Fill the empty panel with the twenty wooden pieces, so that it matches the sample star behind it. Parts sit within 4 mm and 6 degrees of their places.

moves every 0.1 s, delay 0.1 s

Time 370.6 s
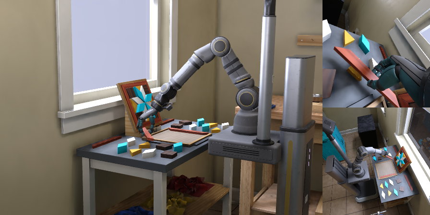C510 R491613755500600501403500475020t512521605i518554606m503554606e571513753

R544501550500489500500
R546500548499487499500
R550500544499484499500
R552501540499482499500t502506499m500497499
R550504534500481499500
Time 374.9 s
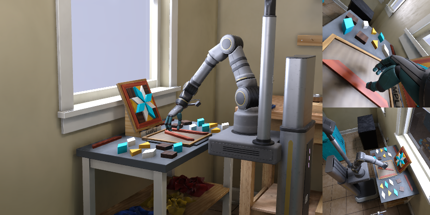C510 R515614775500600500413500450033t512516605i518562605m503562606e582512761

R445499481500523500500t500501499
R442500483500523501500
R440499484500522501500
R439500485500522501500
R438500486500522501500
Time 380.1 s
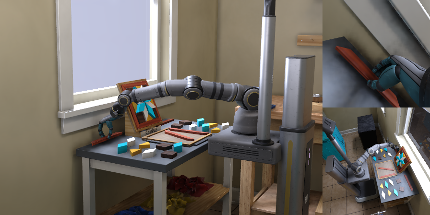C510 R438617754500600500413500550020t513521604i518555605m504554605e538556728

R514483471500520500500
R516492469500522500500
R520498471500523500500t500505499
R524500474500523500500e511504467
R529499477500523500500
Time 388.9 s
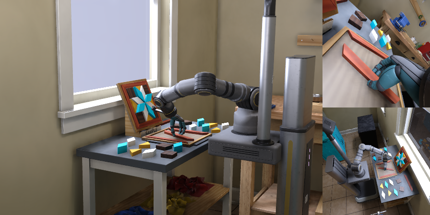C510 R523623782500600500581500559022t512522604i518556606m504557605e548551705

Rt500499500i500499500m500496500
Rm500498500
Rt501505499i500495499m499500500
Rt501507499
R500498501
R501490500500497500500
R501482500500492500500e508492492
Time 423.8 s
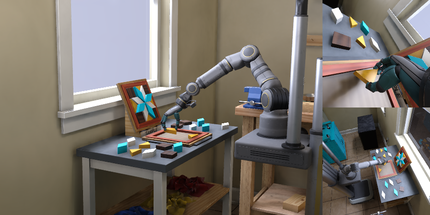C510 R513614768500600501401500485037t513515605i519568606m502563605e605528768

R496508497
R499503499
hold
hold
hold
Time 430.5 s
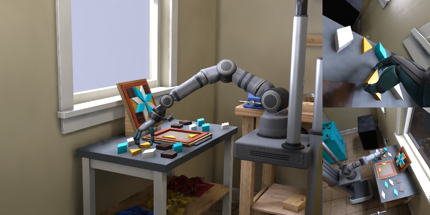C510 R485623733500600501407500463044t513510605i518567606m503566605e578542755

Rt500506499i500497499m500498499
Rt501522496i500488498m500492498
Rt502534491i499481496m500488497
Rt502527493i499485497m501488497
R501493502499500500500t501520495i499492498m502486498
R502483506t500512498i499499500m502488499
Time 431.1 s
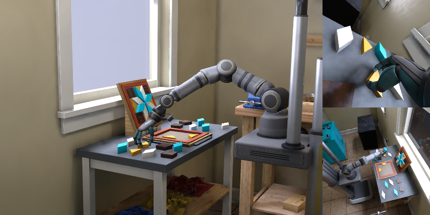C510 R485623733500600500407500462031t513519604i518557604m502568605e578542756

R506475517t500507498i499502500m502489498
R513476533500499499500t500504499i499504500m502490498e520494521
R519483548t500502499i499505500
R522491556500498500500t500501500i499505501m502492499
R523496557t500501500
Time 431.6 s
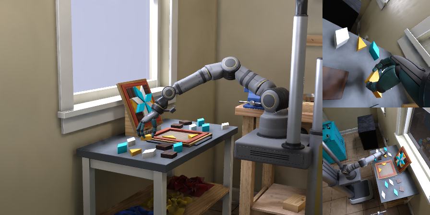C510 R490614746500600500408500462035t513516604i518561605m502567606e587540765

R523499557499498500500
R523500557t500502500
R522500557500499499500m501495499
R522501554500499500500t500502500i499501500
R520503550500499500500
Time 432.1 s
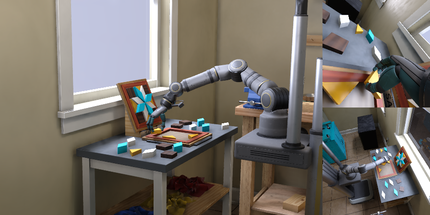C510 R500614772500600500409500459038t513513604i518563605m503566606e597544775

R516505541500499500500
R511508529t500502500m501496499
R507508517
R504505508
hold
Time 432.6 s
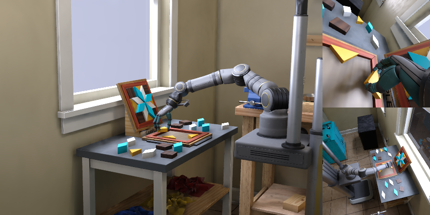C510 R506617787500600499409500458039t513512605i518563605m503565606e600549779

R500500500
hold
hold
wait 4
R500501500503501502500
R501502499505502503500
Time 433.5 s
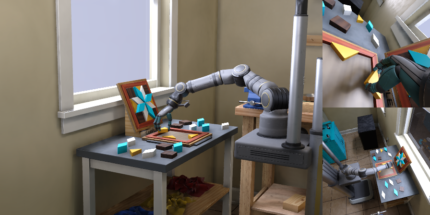C510 R506617787500600500409500459039t513512605i518563605m503565606e601549779

R501506499505502503500
R501509499
R499508501
R498504501
R497501502
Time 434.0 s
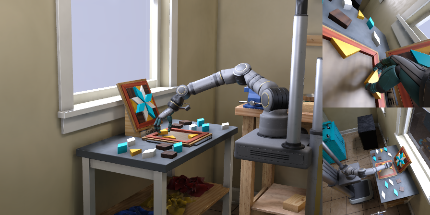C510 R505620787497600505408499460039t513512605i518563605m503565606e601548779

R499500501
hold
hold
Rt500501500i500501500m500498500
R500501500t500499500i500499500m500499500
Ri500501500m500501500
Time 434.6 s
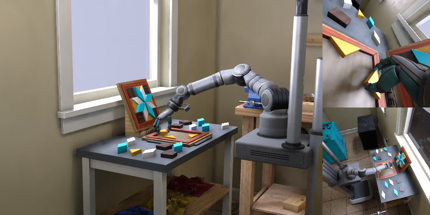C510 R505620787497600505408499460039t513512605i518563605m503565606e601548779

Rt500498500i500502500m500502500
Rt500498500i500504500m500503500
Rt500497500i500504500m500504500
Rt500494500i499510500m501509500
Rt500496500i499508500m501509500
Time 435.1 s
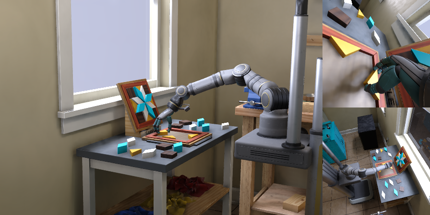C510 R505621787497600505408499460045t513509605i519567605m502567605e601548779

Rt500498500i499504500m501508500
hold
Rm501503500
hold
Rm501501500
Rm500499500
hold
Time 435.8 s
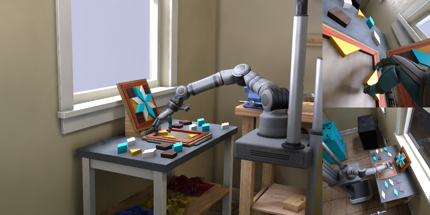C510 R505621787497600505408499460055t513506605i517572605m504576605e601549779

R499499499t500502500i500497500m499498500
R496492492497503498500t500504500i500495500m499495500
R492486482495506497500
R486486466496511498500t500504500m500495500
R481491453498516499500t500500499m500499500
R477495445499519500500t500508499i500494499m500497499
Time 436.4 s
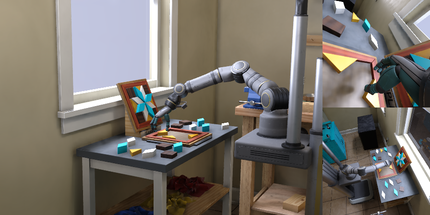C510 R500616774500600500403500475046t513510604i517567605m503570605e597542774

R477498443500519500500t500501500i500499500m500498500
R477499443500519500500t500506500i500497500m500497500
R477499442500519500500t500498500i500503500
R477499442500519500500t500498500m500499500
R477498443500519500500
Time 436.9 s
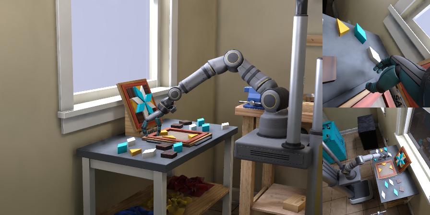C510 R490617750501600500400501502041t513513604i517566605m503567605e583529749

R477498443500520501500e477497431
R476498443500520501500
R477499442501520501500
R477499443501519500500
R479500446501518500500
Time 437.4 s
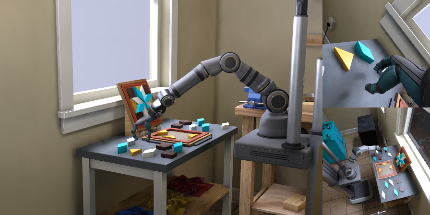C510 R478616721500600500407500536043t513512604i517567605m503567605e574531720

R481502453500516500500
R486504464500512500500
R491506475500508500500
R495505487
R498503496500502500500
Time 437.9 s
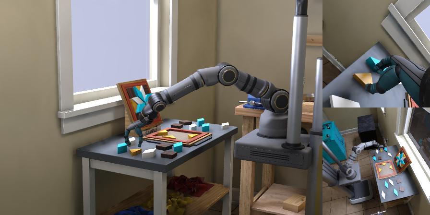C510 R473618707500600500413500549043t513512604i517567605m503567605e570542708

R500500500
hold
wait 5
R500499502
hold
hold
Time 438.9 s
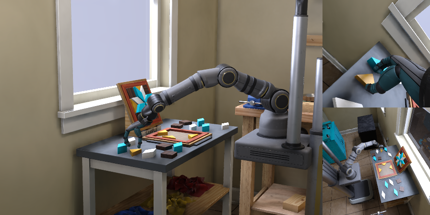C510 R473618708500600500413500550043t513512604i517567605m503567605e570542708

hold
R501506502500500501500
R501512503
R501515503
R500513502
R500508501
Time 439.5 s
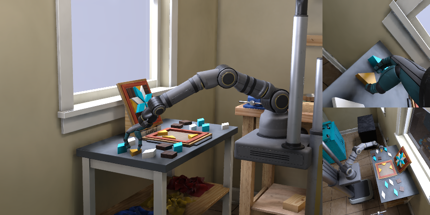C510 R473623708500600500413500550043t513512604i517567605m503567605e569544708

hold
hold
hold
Rt500505500i500495500m500496500
hold
Rt500505500m500495500
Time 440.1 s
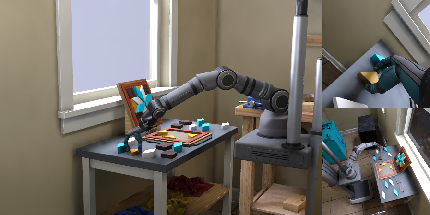C510 R473623708500600500413500550037t513515604i517564605m503564605e569545707

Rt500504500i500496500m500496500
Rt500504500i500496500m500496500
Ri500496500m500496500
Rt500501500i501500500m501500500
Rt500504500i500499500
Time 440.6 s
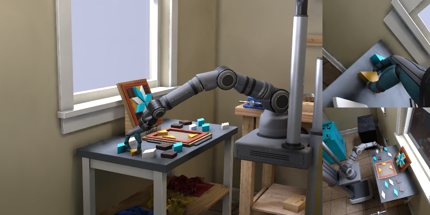C510 R473623708500600500413500550030t513517605i518560605m503560605e569545707

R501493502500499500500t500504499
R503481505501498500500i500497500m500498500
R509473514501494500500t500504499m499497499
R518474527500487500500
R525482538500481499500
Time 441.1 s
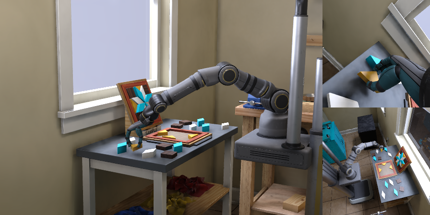C510 R477615714499600501408499540029t513518604i518560605m503560605e572536711

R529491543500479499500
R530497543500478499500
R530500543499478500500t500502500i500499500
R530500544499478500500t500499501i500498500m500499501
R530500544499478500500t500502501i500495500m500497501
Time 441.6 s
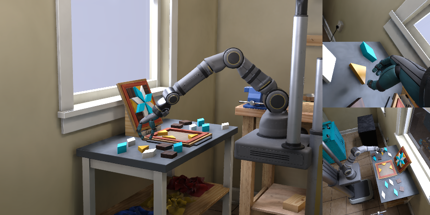C510 R489614732499600501400499510024t513521604i518558605m503558605e581524732

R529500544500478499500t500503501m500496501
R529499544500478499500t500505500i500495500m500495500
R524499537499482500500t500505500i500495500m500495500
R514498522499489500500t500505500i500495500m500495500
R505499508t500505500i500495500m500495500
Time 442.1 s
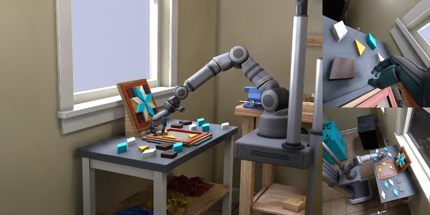C510 R501614749499600501402500480011t513527605i518550605m503552605e593527759

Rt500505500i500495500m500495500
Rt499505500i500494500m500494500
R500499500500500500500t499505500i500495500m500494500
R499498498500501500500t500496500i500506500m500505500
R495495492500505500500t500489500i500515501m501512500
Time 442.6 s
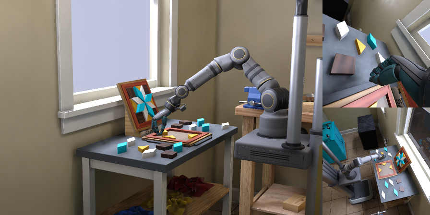C510 R501614749500600501402500479000t512532605i518544606m503545606e593527759

R490495485499510500500t500483499i500518499m501514499
R484498476499514500500t500483500i500518499m500517500
R480502471500517500500
R478505468500519500500t500493500m500508500
R477505467500520500500
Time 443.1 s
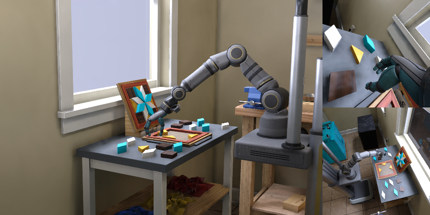C510 R494614738501600500400501501041t513513605i518567605m503567605e585523742

R477506467500521500500
R478506468501520501500
R480506471501518501500
R484505476501515501500
R488504482501512500500
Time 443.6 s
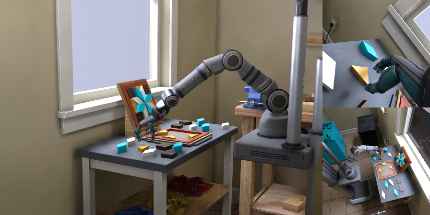C510 R484617724500600500405500530043t512511605i518568605m504568605e577528719

R492502488501508500500
R496501494
hold
R500500501
hold
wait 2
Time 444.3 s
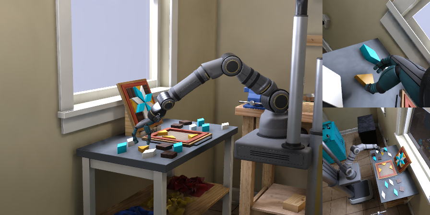C510 R482618721500600501407500537043t512511605i518568605m504568605e575531714

hold
R501505501
R501511502499500501500
R501515502
R500513501
R500508501
R500503501
